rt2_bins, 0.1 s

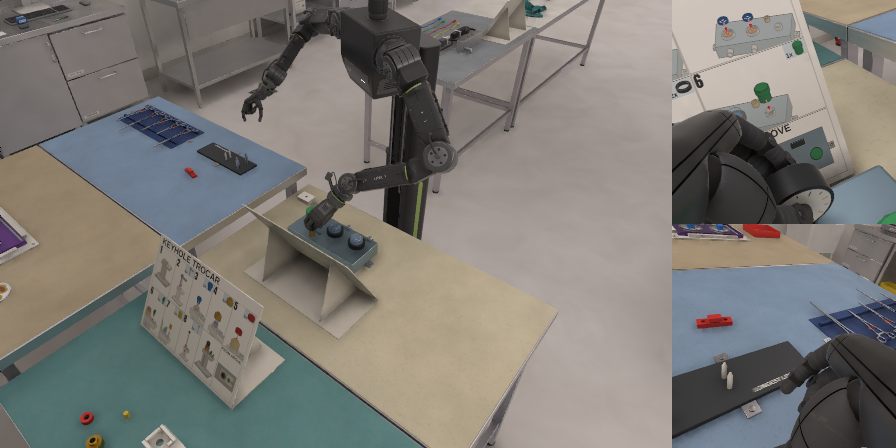R 438 -332 221, 22 41 -88, 88 -47 0, 32, tips 13 8 104, 13 70 105, 5 37 62, -8 34 55, -18 33 50. L 409 259 109, 20 -41 -89, -90 -43 0, 16, tips 14 -23 104, 19 -52 105, 5 -52 104, -8 -36 47, -18 -35 43. Base. Camera 799 1450 1154, -29 -71 -64, -92 39 -2

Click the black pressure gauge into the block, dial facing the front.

0 128 128 128 128 128 128 153 128 128 128 128 128 128 128 128 128 128 128 128 128 128 128 128 128 129 128 128 128 250 128 128 128 128 128 128 128 128 128 128 128 128 128 128 128 128 128 128
